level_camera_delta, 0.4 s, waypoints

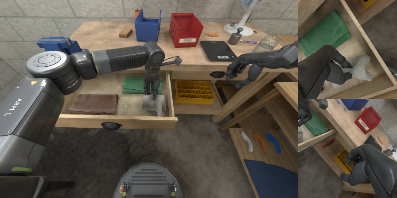R 316 289 294, -1 100 0, -29 0 96, 30, tips 15 24 125, 21 69 126, 4 69 126, -13 70 122, -27 72 109. L 31 450 342, 2 80 -59, 3 -60 -80, 3, tips 8 -30 125, 20 -46 124, 5 -50 126, -13 -49 123, -28 -49 109. Base. Head 0 46. Camera 1271, 0 81 59, 100 0 0

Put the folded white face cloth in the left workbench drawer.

R500500500500500500499t500500500i500500500m500500500r500500500l499500500 L501534520495500500497t510465486i499514493m499511494r500502499l500499500 B500500500 E499500
